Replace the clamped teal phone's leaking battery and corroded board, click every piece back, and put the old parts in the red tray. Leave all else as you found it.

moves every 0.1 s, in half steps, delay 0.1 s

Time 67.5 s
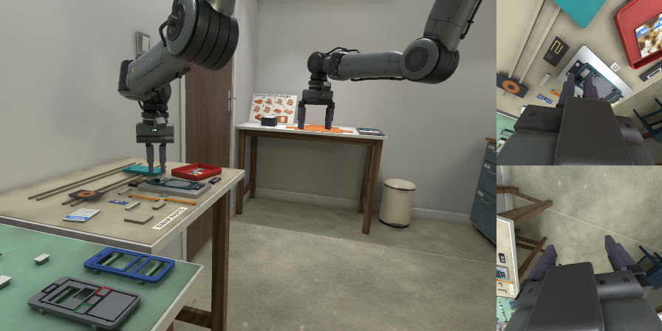C514 R559529510500600500597500524094e604478431 L436556443500600501599500514020e477477373

L458500411498540501500
L459504414500540500500
L464510421499536498500
L474518445499528498500
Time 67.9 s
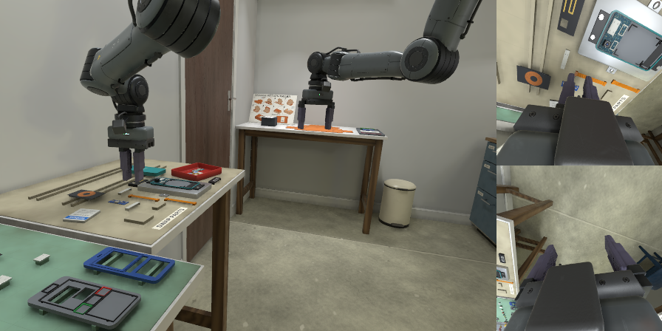C514 R559529510500600500597500524094e604478431 L427557423499600500599501483020e469471359

L486524471500518500500
L496518489500510500500
hold
L498500501
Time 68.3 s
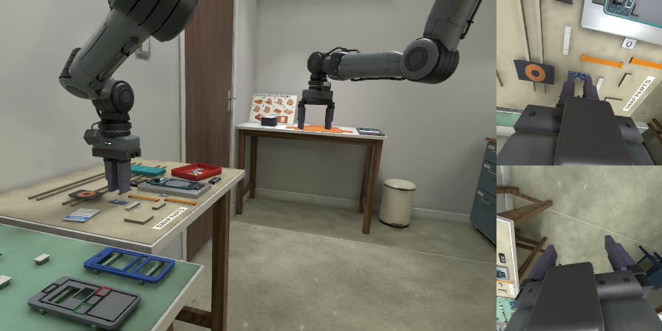C514 R559529510500600500597500524094e604478431 L424560417500600500596500471020e466469357

hold
L500502500
L501510502
L501516502
L501520502
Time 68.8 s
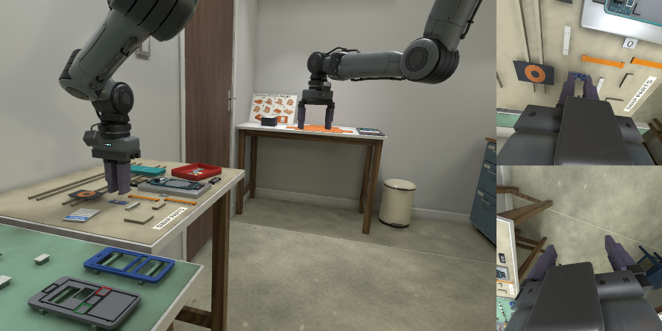C514 R559529510500600500597500524094e604478431 L424562418500600500596500471020e466469357

L498520501
L500516500
L500510500500500500480
L500506500
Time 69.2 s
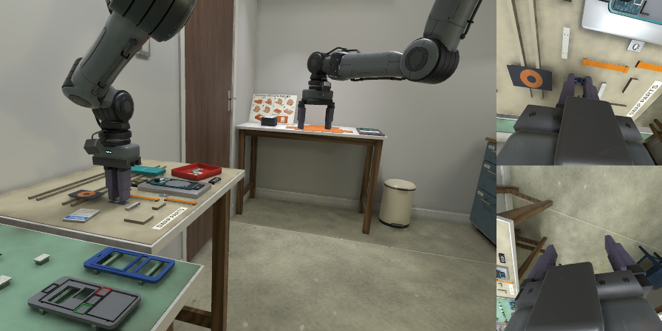C514 R559529510500600500597500524094e604478431 L424566418500600500596500471020e465469358

hold
hold
hold
hold
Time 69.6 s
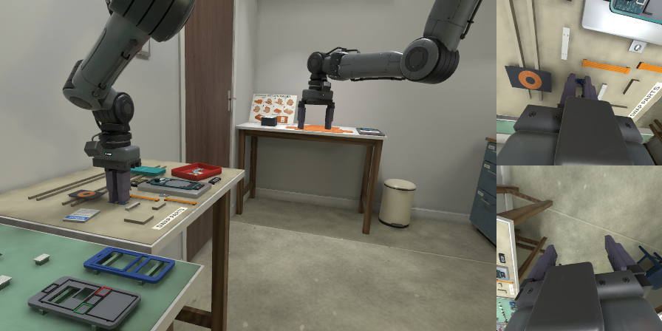C514 R559529510500600500597500524094e604478431 L424566418500600500596500471009e465469358

L503496501500498500500
L503480501500490500500
L508464504500476500500
L526456517500452500500
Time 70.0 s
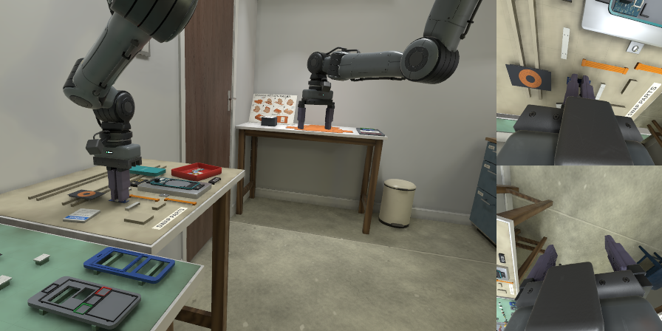C514 R559529510500600500597500524094e604478431 L424563418500600500597500477009e468470357

L552460531500430500500
L573476543500416500500
L582492551500410500500
L585498554500410500500
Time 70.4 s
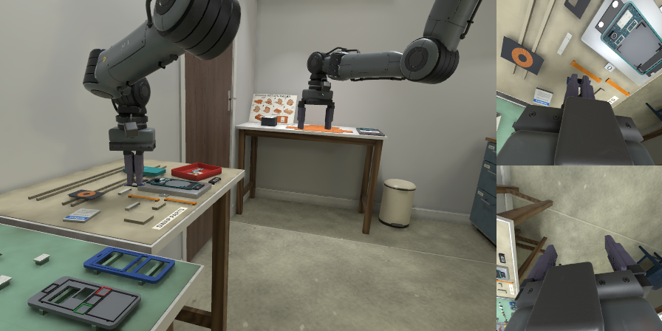C514 R559529510500600500597500524094e604478431 L437556426500600501595500531009e488477364

L585500552500410500500
L583500548500412500500
L578502546500418500500
L558508536500436500500
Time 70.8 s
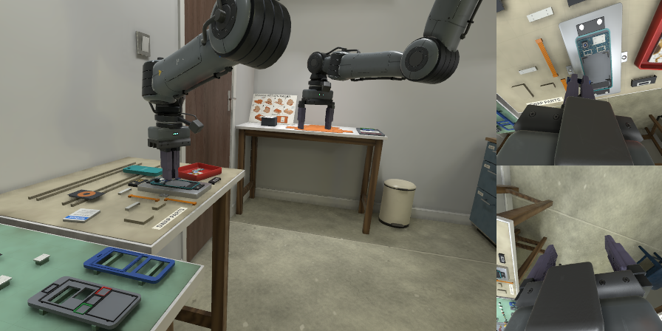C514 R559529510500600500597500524094e604478431 L455556437500600500554500584009e500477365

L535514522500456500500
L513512508500478500500
L503504503
L500500500502500499500
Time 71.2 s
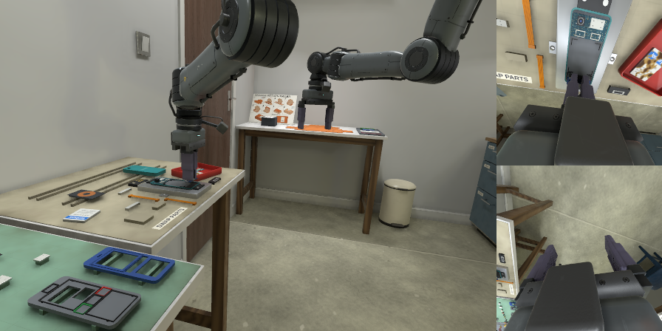C514 R559529510500600500597500524094e604478431 L462558441500600500528500596009e500477365

hold
hold
L500506500
L500512500
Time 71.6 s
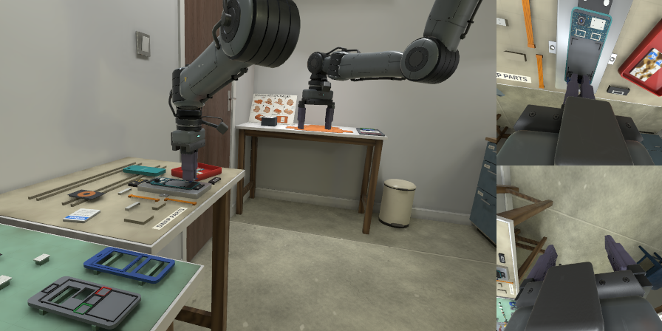C514 R559529510500600500597500524094e604478431 L462558441500600500529500596009e500477365

L500512500
L500510500
L500510500
L500510500
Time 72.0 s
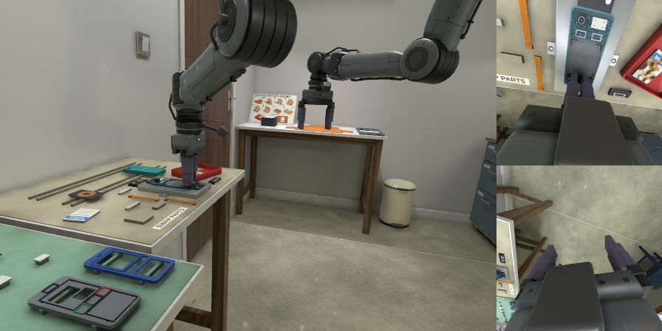C514 R559529510500600500597500524094e604478431 L462561441500600500529500596009e499478365

L500508500
L500504500
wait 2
L500502500
L500502500500498500511
hold
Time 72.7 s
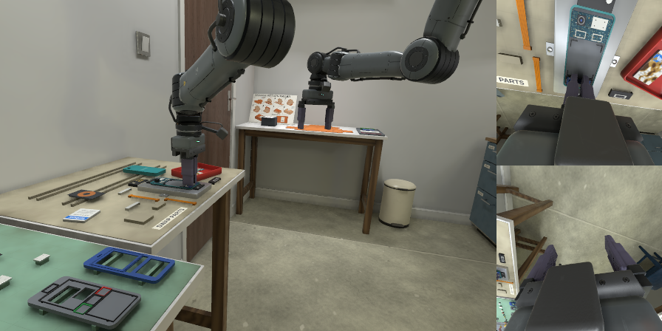C514 R559529510500600500597500524094e604478431 L462562441500600500529500596009e499478365

L500500500
hold
hold
hold
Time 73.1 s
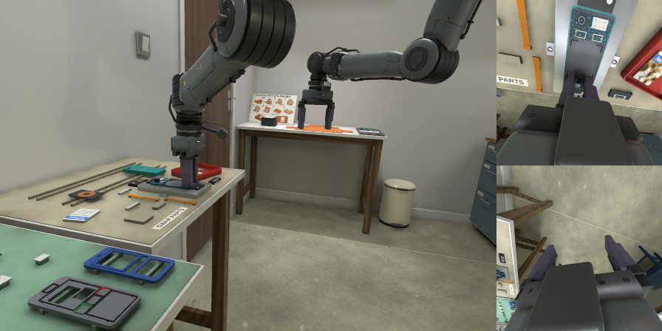C514 R559529510500600500597500524094e604478431 L462562441500600500528500596020e499478365

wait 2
L497484497500494500536
L491468490500484500500
L472472473500468500500
L453484454500450500500
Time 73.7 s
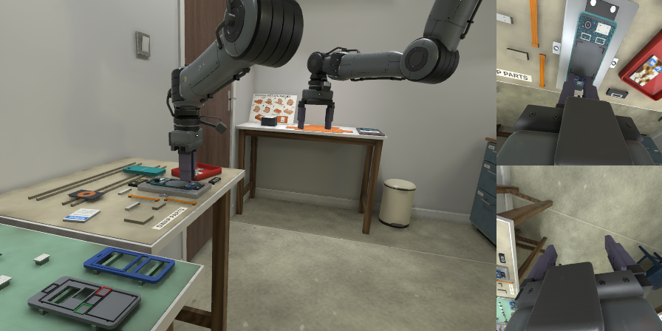C514 R559529510500600500597500524094e604478431 L459557439500600501515499599029e504477365

L438492440498438501500
L430498435498430501500
L427500431500428500500
L427500431500430500500
